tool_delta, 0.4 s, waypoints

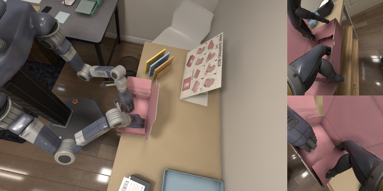R -6 891 237, -16 99 -3, 95 16 27, 96, tips 15 -12 123, 21 106 124, 4 107 125, -13 106 122, -28 104 102. L -59 953 379, 0 100 6, -38 -5 92, 96, tips 15 8 123, 21 -106 124, 4 -107 125, -13 -107 122, -28 -104 102. Base. Camera 1753, 6 91 42, 100 -7 0

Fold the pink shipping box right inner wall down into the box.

R494495500508496485500t500500500i499500500m500497501r500500500 L503502512494502501500t500500500i500500500m502505502r500500500 B500500500
